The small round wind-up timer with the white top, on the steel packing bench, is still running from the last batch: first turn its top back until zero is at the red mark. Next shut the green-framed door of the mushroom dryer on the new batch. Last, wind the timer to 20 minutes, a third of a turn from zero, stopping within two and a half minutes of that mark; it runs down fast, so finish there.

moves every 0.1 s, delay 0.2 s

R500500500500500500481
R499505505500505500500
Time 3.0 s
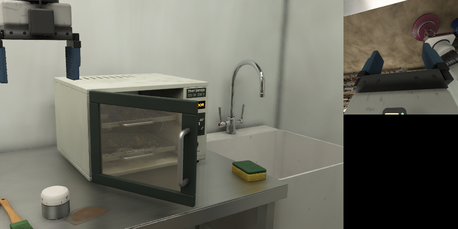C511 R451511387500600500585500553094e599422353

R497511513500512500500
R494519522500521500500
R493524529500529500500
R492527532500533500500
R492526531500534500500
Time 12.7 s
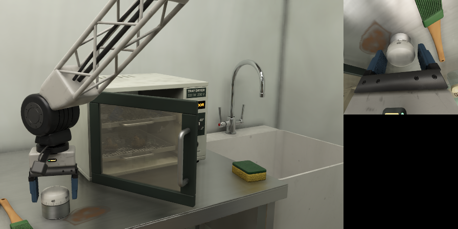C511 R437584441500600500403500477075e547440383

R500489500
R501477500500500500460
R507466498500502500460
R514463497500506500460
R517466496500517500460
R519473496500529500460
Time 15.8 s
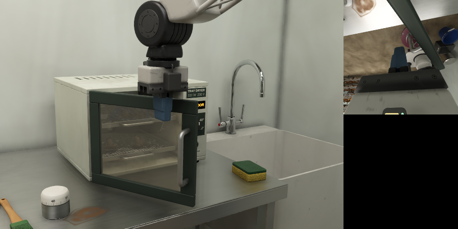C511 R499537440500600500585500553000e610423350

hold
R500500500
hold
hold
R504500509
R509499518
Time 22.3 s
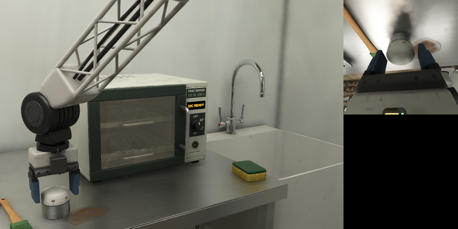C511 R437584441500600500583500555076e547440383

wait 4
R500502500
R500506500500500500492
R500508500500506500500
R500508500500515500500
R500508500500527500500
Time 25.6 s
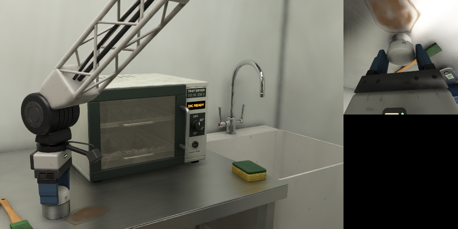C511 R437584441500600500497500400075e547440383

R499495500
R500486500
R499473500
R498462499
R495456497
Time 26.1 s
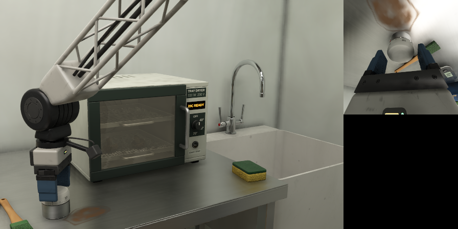C511 R437580442500600500497500400075e548439383

R491455494
R489462493
R490472494
R493483496
R497493498
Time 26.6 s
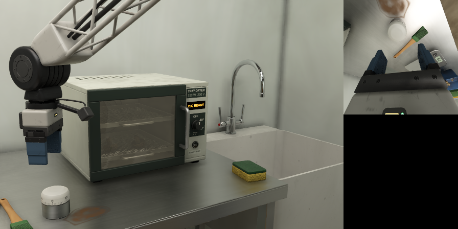C511 R433559439500600500497500400075e556434378

hold
hold
hold
hold
hold
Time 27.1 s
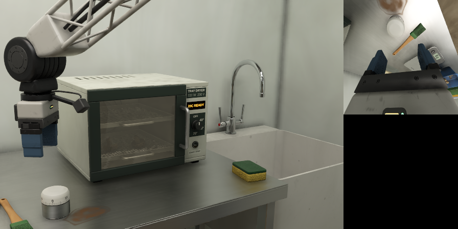C511 R432556438500600500497500400075e556434377

hold
hold
hold
hold
hold
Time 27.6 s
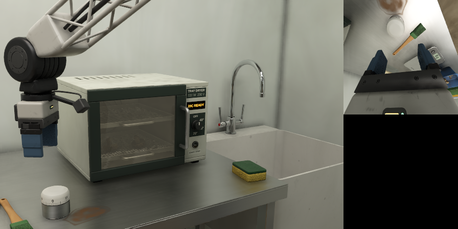C511 R432556438500600500497500400075e556434377

hold
hold
hold
hold
hold
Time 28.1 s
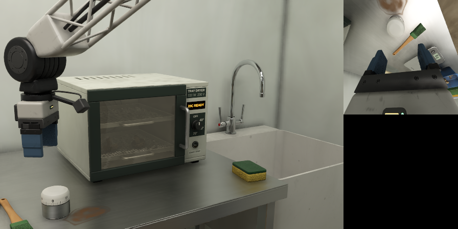C511 R432556438500600500497500400075e556434377

done
